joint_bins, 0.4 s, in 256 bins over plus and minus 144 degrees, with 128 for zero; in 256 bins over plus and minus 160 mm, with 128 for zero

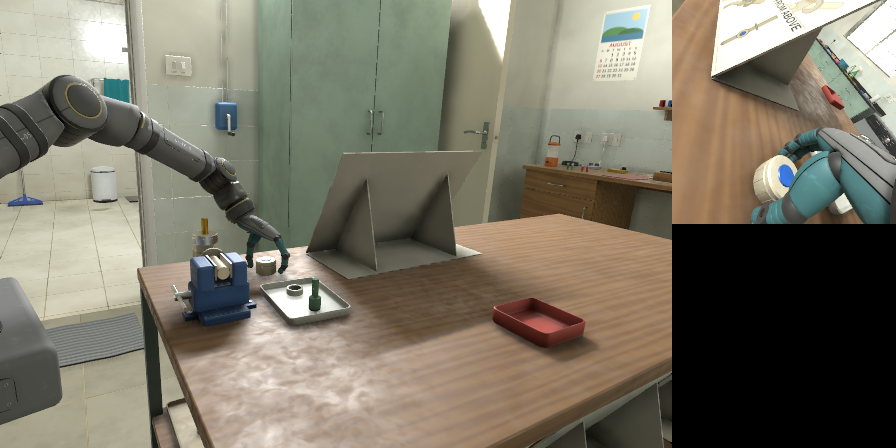R joints -38 61 -28 64 -15 53 91, 610 119 17, 0 0 -100, 54 -84 0, 60, tips 13 3 105, 20 76 105, 5 76 106. Torso joints 470. Base. Camera 92 -649 350, 66 71 -25, 74 -68 4

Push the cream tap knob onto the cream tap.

128 128 128 128 128 128 128 150 128 132 128 128 124 128 128 123 128 128 128 128 128
